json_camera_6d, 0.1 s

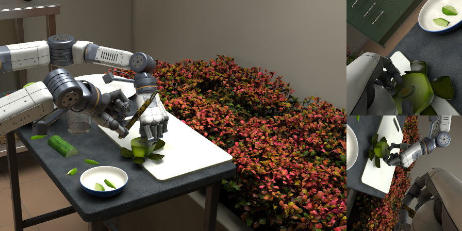R -98 35 1147, 69 61 39, -13 -42 90, 0, tips 18 35 106, 19 55 108, 7 45 62, -10 43 56, -22 42 51. L -75 77 1435, -4 90 44, -32 -42 85, 15, tips 17 -25 106, 17 -68 107, 6 -44 74, -10 -40 66, -21 -39 59. Camera 722, 5 -91 -42
{"right": {"position": [-0.098, 0.035, 1.147], "rotation": [-0.711, 0.672, 0.208, -0.134, -0.420, 0.898], "gripper": 0.000, "thumb": [0.018, 0.035, 0.106], "index": [0.019, 0.055, 0.108], "middle": [0.007, 0.045, 0.062], "ring": [-0.010, 0.043, 0.056], "little": [-0.022, 0.042, 0.051]}, "left": {"position": [-0.075, 0.077, 1.435], "rotation": [-0.948, 0.103, -0.301, -0.316, -0.425, 0.848], "gripper": 0.015, "thumb": [0.017, -0.025, 0.106], "index": [0.017, -0.068, 0.107], "middle": [0.006, -0.044, 0.074], "ring": [-0.010, -0.040, 0.066], "little": [-0.021, -0.039, 0.059]}}

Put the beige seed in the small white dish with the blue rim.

{"right": {"position": [-0.098, 0.035, 1.147], "rotation": [-0.711, 0.672, 0.208, -0.134, -0.420, 0.898], "gripper": 0.000, "thumb": [0.020, 0.051, 0.098], "index": [0.023, 0.038, 0.095], "middle": [0.006, 0.045, 0.062], "ring": [-0.010, 0.044, 0.056], "little": [-0.022, 0.042, 0.051]}, "left": {"position": [-0.075, 0.078, 1.436], "rotation": [-0.949, 0.102, -0.299, -0.314, -0.428, 0.848], "gripper": 0.012, "thumb": [0.018, -0.030, 0.106], "index": [0.017, -0.064, 0.108], "middle": [0.006, -0.044, 0.074], "ring": [-0.010, -0.040, 0.066], "little": [-0.021, -0.038, 0.059]}}
